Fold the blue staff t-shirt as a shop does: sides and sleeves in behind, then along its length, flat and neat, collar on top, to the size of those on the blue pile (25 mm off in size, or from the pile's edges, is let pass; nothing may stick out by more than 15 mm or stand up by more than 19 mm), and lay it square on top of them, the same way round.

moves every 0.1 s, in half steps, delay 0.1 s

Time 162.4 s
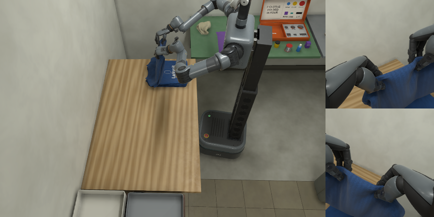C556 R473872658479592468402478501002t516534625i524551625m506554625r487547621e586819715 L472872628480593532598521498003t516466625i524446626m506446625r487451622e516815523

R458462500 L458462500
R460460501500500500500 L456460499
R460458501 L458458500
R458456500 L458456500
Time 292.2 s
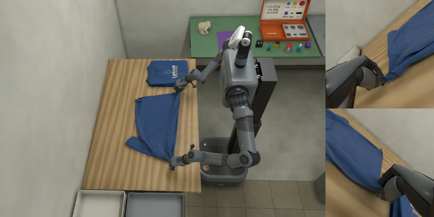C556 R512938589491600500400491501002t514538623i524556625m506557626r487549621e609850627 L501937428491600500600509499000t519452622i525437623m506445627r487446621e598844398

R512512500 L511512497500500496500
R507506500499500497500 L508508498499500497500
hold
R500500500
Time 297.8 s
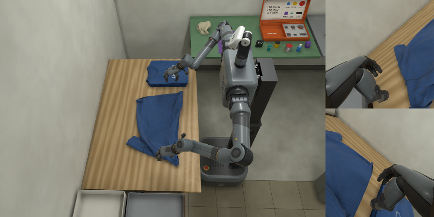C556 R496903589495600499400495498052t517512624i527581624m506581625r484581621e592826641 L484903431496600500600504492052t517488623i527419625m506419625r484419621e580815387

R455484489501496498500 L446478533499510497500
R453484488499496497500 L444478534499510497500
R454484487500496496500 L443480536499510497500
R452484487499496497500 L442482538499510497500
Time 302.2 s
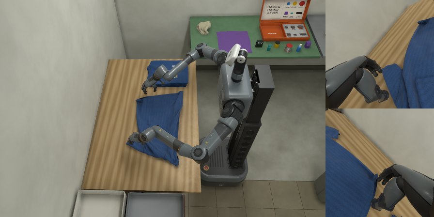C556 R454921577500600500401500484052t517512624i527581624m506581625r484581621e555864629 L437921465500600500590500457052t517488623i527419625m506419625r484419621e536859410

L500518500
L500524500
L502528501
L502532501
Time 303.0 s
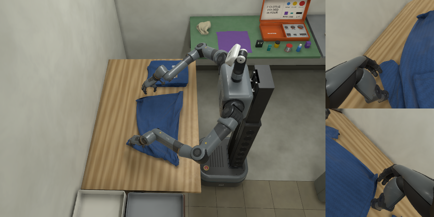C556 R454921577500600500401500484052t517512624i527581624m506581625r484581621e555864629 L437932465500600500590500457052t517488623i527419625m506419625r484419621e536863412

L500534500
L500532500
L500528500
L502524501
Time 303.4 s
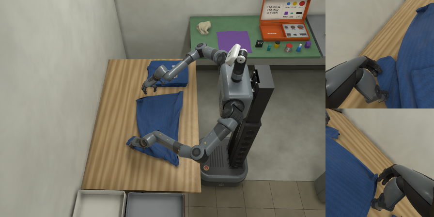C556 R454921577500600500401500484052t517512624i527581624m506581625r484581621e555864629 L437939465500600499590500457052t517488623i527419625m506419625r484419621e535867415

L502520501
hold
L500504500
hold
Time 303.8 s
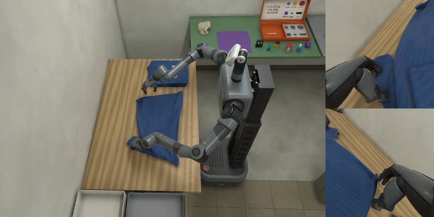C556 R454921577500600500401500484052t517512624i527581624m506581625r484581621e555864629 L437943465500600499590500457052t517488623i527419625m506419624r484419621e535869416

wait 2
L501506498t500496500i500503500m500503500r500504500
L501508498t500494500i500505500m500505500r500505500
Lr500505500
Lt500495500i500505500m500505500r500505500
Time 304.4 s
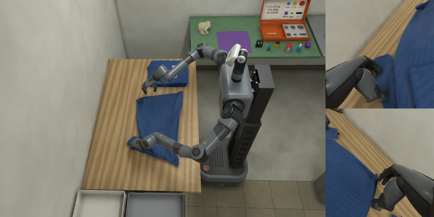C556 R454921577500600500401500484052t517512624i527581624m506581625r484581621e555864629 L437943465499600500590500457048t516486623i527420625m506421624r485422621e535869416

Lt500496500i500505500m500505500r500506500
Lt500496500i500505500m500505500r501506500
Lt500496500i500505500m500505500r501506500
Lt500496500i500505500m500505500r501506500
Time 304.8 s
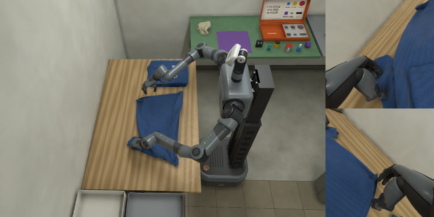C556 R454921577500600500401500484052t517512624i527581624m506581625r484581621e555864629 L437943466499600500590501457039t516482623i526424625m506427624r485429621e535869416

Lt500496500i499505500m500505500r501506500
Lt500496500i499505500m500505500r501506500
Lt500495500i499506500m500505500r501506500
Lt500495500i499506500m500505500r501506500
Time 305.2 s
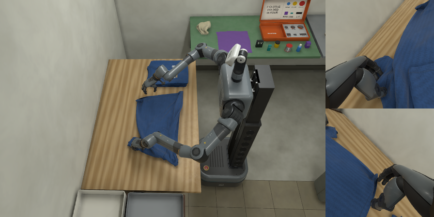C556 R454921577500600500401500484052t517512624i527581624m506581625r484581621e555864629 L437943466499600500590501457031t516478624i526429625m506433624r486436621e535869416

Lt500495500i499506500m500505500r501506499
Lt500494500i499506500m500505500r501506499
Lt500494500i499507500m500505500r501506500
Lt501494500i499507500m500505500
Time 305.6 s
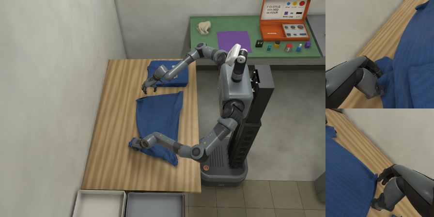C556 R454921577500600500401500484052t517512624i527581624m506581625r484581621e555864629 L437943466499600500590501457021t516474624i525434625m506439625r487443621e535869416

Lt501494500i499507499m500505500r500505500
Lt500493500i499508499m500505500r501506500
Lt500493499i499508499m500505500
Lt500492499m500506499
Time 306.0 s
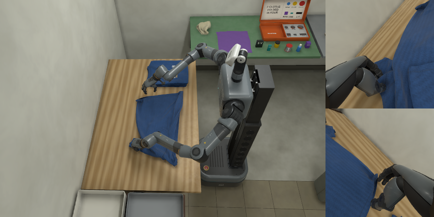C556 R454921577500600500401500484052t517512624i527581624m506581625r484581621e555864629 L437943466499600500590501457009t517469624i525441625m506444625r487450621e535869416

Lt500496499i499507499m500506499
Li500502499m500506499
Lt500490498i500505499m500503499
Lt502479493i499510496m500505497
Lt503469488i499516493m500507495
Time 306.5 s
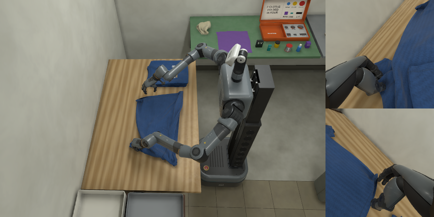C556 R454921577500600500401500484052t517512624i527581624m506581625r484581621e555864629 L437943466499600499590500457004t517468625i524445625m506448625r487453621e535869416

Lt504466486i499518492m500510495
Lt504467486m500510495
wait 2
L497500493
L494492487
L491484483
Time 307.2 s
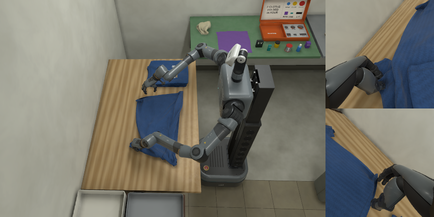C556 R454921577500600500401500484052t517512624i527581624m506581625r484581621e555864629 L437942465500600499590500457002t516465624i524446625m506447625r487453621e535869416

L489478484
L489474484
L488474481
L486478477
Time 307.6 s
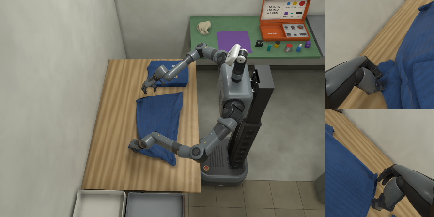C556 R454921577500600500401500484052t517512624i527581624m506581625r484581621e555864629 L434938461500600499590500457002t516465624i524446625m506447625r487453621e535866415

L487484476
L488492474
L489498472500498500500
L488498469
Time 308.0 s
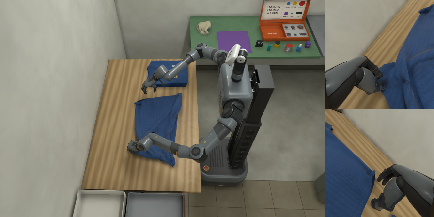C556 R454921577500600500401500484052t517512624i527581624m506581625r484581621e555864629 L431935456500600499590500457002t516465624i524446625m506447625r487453621e534864414

L486498468500498500500
L487500467
L487500467500498500500e495490501
L487500467e495490501
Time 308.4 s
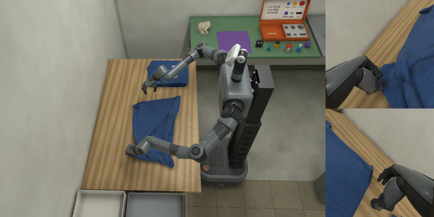C556 R454921577500600500401500484052t517512624i527581624m506581625r484581621e555864629 L429935449500600499591500459002t516465624i524446625m506447625r487453621e533863414

L487500467500498500500e493494503
L489502468500498500500
L488500469500498500500
L488502469500498500500
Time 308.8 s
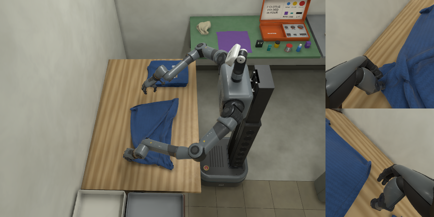C556 R454921577500600500401500484052t517512624i527581624m506581625r484581621e555864629 L426935442500600499592500460002t516465624i524446625m506447625r487453621e532861415

L490502471
L491502472500498500500
L492502474
L493502477
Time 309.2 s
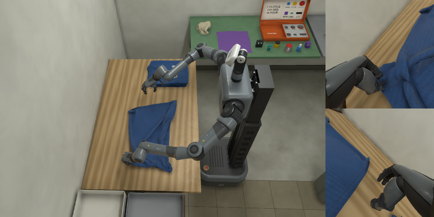C556 R454921577500600500401500484052t517512624i527581624m506581625r484581621e555864629 L424936435500600499592499461002t516465624i524446625m506447625r487453621e531861417

L493502480
L496500488
L499500497500498500500
hold
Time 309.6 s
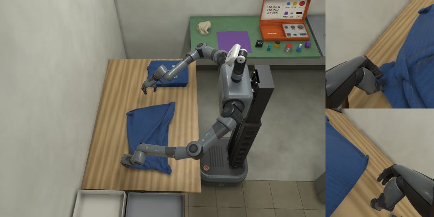C556 R454921577500600500401500484052t517512624i527581624m506581625r484581621e555864629 L423936432500600499592500461002t516465624i524446625m506447625r487453621e530861418

hold
hold
hold
hold
hold
L500498500
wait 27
R493502489500498500500
R487504476
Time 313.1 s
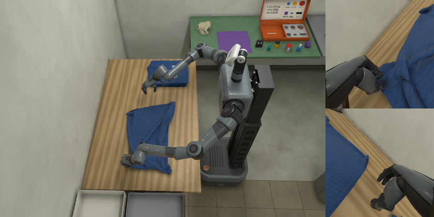C556 R454921577500600500401500484052t517512624i527581624m506581625r484581621e555864629 L423936432500600499593499462002t516465624i524446625m506447625r487453621e530861418

R481506465500496500500
R477508461
R476508458499496502500
R473508456499496502500
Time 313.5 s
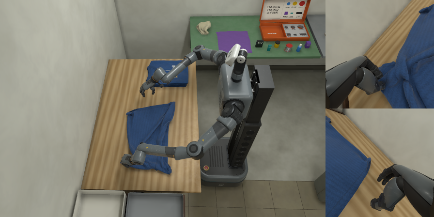C556 R450923570501600500402501481052t517512624i527581624m506581625r484581621e550867624 L423936432500600499593499462002t516465624i524446625m506447625r487453621e530861418

R472510453500496500500
R471510450500494500500
R472508453
R474508454499496502500
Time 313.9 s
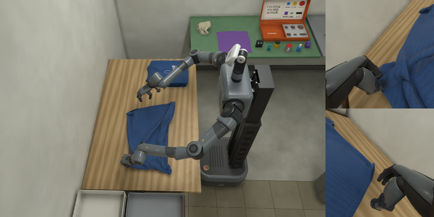C556 R444925560500600500403500478052t517512624i527581624m506581625r484581621e543870616 L423936432500600499593499462002t516465624i524446625m506447625r487453621e530861418

R475508457499496502500
R477508461500496500500
R480506467502496501500
R484506472
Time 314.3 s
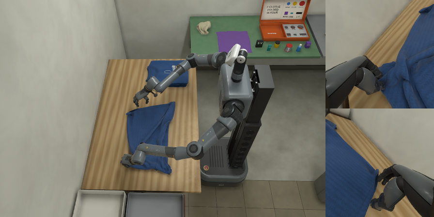C556 R438927551500600500403500475052t517512624i527581624m506581625r484581621e537871608 L423936432500600499593499462002t516465624i524446625m506447625r487453621e530861418

R490502485500498500500
hold
hold
hold
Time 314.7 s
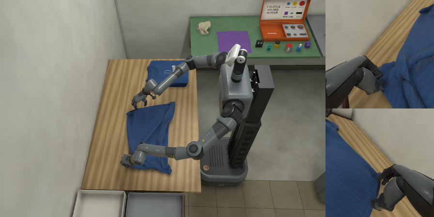C556 R436928547500600500404500473052t517512624i527581624m506581625r484581621e534872604 L423936432500600499593499462002t516465624i524446625m506447625r487453621e530861418

hold
R501500498
R498500499t500503500i500497500m500497500r500497500
R489500503t500509500i499492500m500492500r500495500
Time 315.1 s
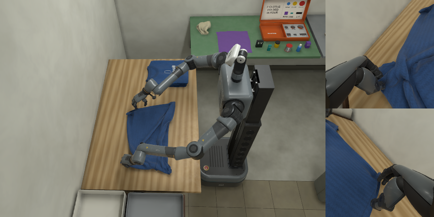C556 R436928547500600500404500473052t517512624i527581624m506581625r484581621e534872605 L423936432500600499593499462002t516465624i524446625m506447625r487453621e530861418

R480500507499498502500t500503500i500498500m500499500r500495500
R473502507t500512498i500494499m500497499r500495500
R468506507500496500500t500502500i500497500m500496500r500496500
R468510507t500503500i500496500m500495500r500495500
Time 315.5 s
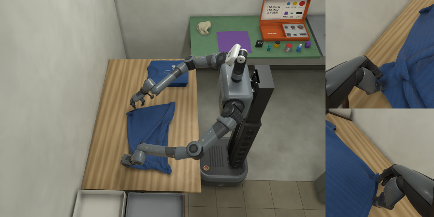C556 R432928548500600500404500472038t517521623i526575624m506577624r485575621e532871602 L423936432500600499593499462002t516465624i524446625m506447625r487453621e530861418

R468510507500496500500t500500501i500497501m500496501
R470514508500496500500t500506500i500497500m500499500
R472516504500496500500t501517496i499491498m500496498
R476520504500496500500t500502500i500498500m500498500
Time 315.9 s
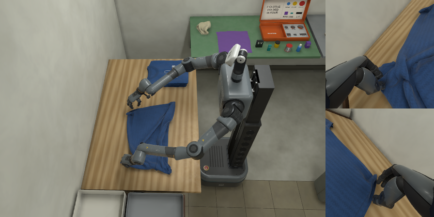C556 R425931550500600500405500469030t517525623i526571625m506572625r485571621e528869597 L423936432500600499593499462002t516465624i524446625m506447625r487453621e530861418

R480518502500496500500t500495501i500501501
R486522501t499491502
R487524502501498503500i500502500
R493526500
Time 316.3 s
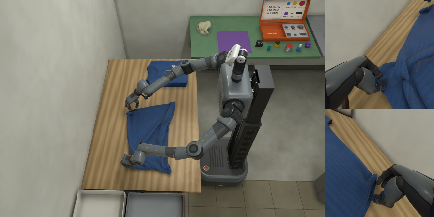C556 R421936550500600500406500467029t517524624i526570625m506570625r485571621e526869590 L423936432500600499593499462002t516465624i524446625m506447625r487453621e530861418

R496522500
R497514501
hold
hold
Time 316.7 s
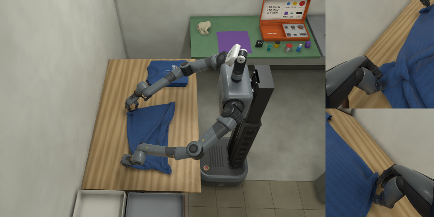C556 R420939550500600500406500466030t517523624i526571624m506570625r485571621e525869587 L423936432500600499593499462002t516465624i524446625m506447625r487453621e530861418

hold
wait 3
R500504500500498500500
R501508498
R501510498500498500500
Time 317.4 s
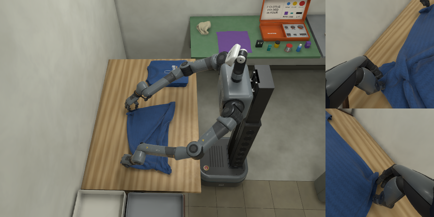C556 R420940550499600500406499465030t517523624i526571624m506570625r485571621e525869586 L423936432500600499593499462002t516465624i524446625m506447625r487453621e530861418

R500512500
R501514498
R503512495500498500500
R503512495
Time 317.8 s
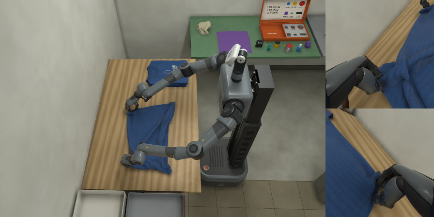C556 R420943549500600500406500465030t517523624i526571624m506570625r485571621e525870585 L423936432500600499593499462002t516465624i524446625m506447625r487453621e530861418

R503510495
hold
hold
hold
hold
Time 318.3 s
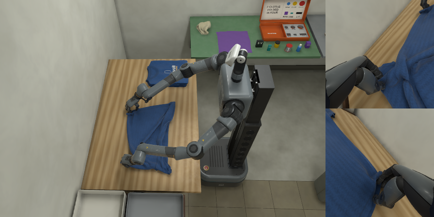C556 R420944549499600500407500464030t516524624i526571624m506570625r485571621e525871583 L423936432500600499593499462002t516465624i524446625m506447625r487453621e530861418

R500504500t500503500i500498500m500497500r500497500
R500506500t500505500i500496500m500495500r501494500
Rm500495500
Rt501505500i500496500m500495500r501494500
Rt501505500i500496500m500495500r501494500
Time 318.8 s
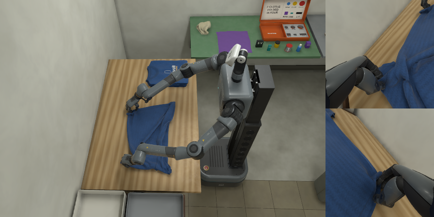C556 R420944549500600500407500464024t516526624i525567625m506566625r486566621e525871583 L423936432500600499593500462002t516465624i524446625m506447625r487453621e530861418

Ri500496500m500494500r501494500
Rt500505500i500495500m500494500r501494500
Rt500505500i500495500m500494500r501494500
Rt500506500i500495500m500494500r501494499
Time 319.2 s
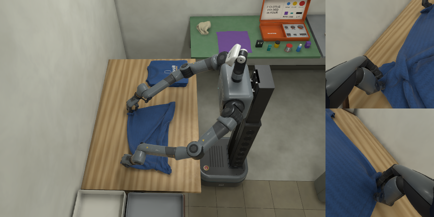C556 R420944549500600500407500464015t517530624i525563625m506560625r486559621e525871583 L423936432500600499593500462002t516465624i524446625m506447625r487453621e530861418

Rt500506500i500495500m500494500r501494499
Rt500507500i500495500m500494500r501494500
Rt501507500i500495500m500494500
Rt501507499i499494500m500495499r500496500
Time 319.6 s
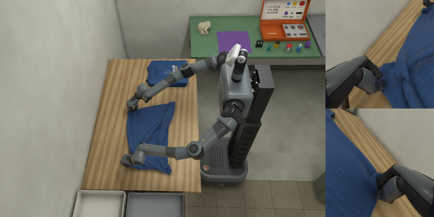C556 R420944549500600500407500464003t516535624i524557625m506552625r487551621e525871583 L423936432500600499593500462002t516465624i524446625m506447625r487453621e530861418

Rt501505499i499494500
Rt501503499i499493499
Rt501510497i500495498m500496498
Rt503521493i499490495m500494497
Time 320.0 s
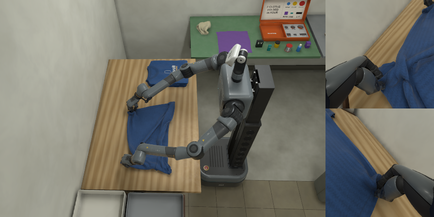C556 R420944549499600500407499464000t516536625i524553626m506550625r487548621e525871583 L423936432500600499593500462002t516465624i524446625m506447625r487453621e530861418

Rt504532487i499485492m500491495
Rt505535485i499484492m500490495
Ri499483492
hold
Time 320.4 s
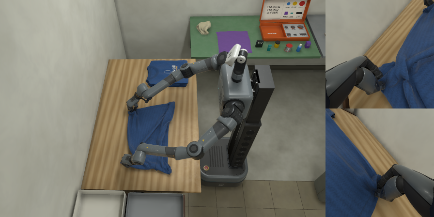C556 R420944548499600500407499464000t515537624i524552625m506550625r487548621e525871583 L423936432500600499593500462002t516465624i524446625m506447625r487453621e530861418

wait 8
R497500505500502500500
R497494510500504500500
R492486514500506500500
R492480514500508500500
R492474514500508500500e495486513
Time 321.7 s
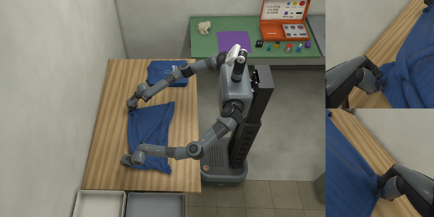C556 R419943550500600500406500467000t515538624i524552625m506550625r487548621e525870584 L423936432500600499593499462002t516465624i524446625m506447625r487453621e530861418

R492472514500508500500
R491472515500510500500
R491474515500510500500
R491476515500508500500
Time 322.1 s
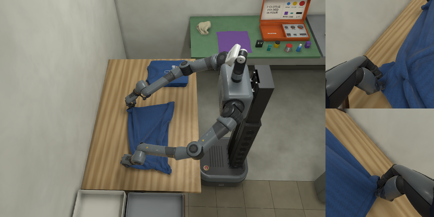C556 R417937553500600500404500473000t515538624i524552625m506550625r487548621e524868587 L423936432500600499593499462002t516465624i524446625m506447625r487453621e530861418

R494478515500508500500
R493480512500506500500
R495484509500504500500
R497490505
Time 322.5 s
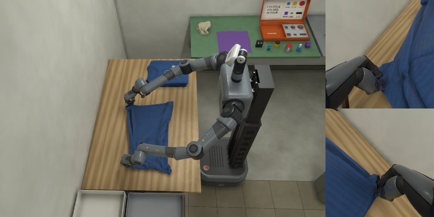C556 R416933556500600500402500479000t515538624i524552625m506550625r487548621e524866588 L423936432500600499593499462002t516465624i524446625m506447625r487453621e530861418

hold
hold
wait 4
R502498501500502500500
R504494505 L503492499501500503500
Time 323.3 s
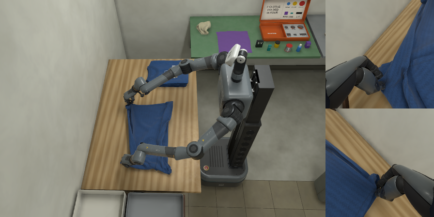C556 R415931557500600500402500479000t515538624i524552625m506550625r487548621e523866588 L423936432500600499593499462002t516465624i524446625m506447625r487453621e530861418

R506488510501504503500 L504484500501498503500
R508482514500504504500 L506478501501496503500
R510480515500504504500 L507476504501494503500
R510478518500506504500 L507474504501494505500
